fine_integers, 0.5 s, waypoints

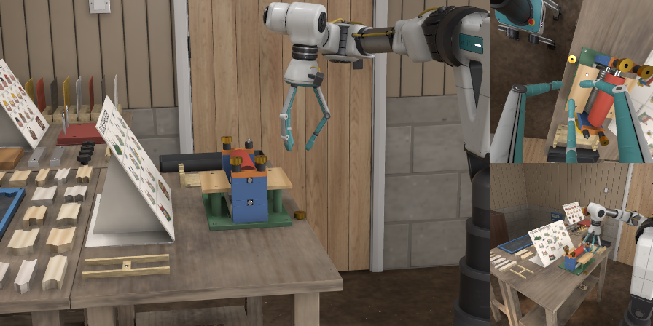R 388 -255 168, 10 -3 -99, 96 -27 10, 41, tips 0 -27 199, 23 13 200, -23 14 199. Base. Camera 756 1594 588, -13 -96 -24, -99 14 -2
38774,-25466,16784,24368,18511,937,4101,0,-2686,19926,2337,1321,19956,-2322,1380,19937,0,0,0

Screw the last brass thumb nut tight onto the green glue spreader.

37924,-19926,4393,24364,18512,944,4127,0,-2707,19930,2283,1258,19943,-2320,1445,19930,-30,-13,-2
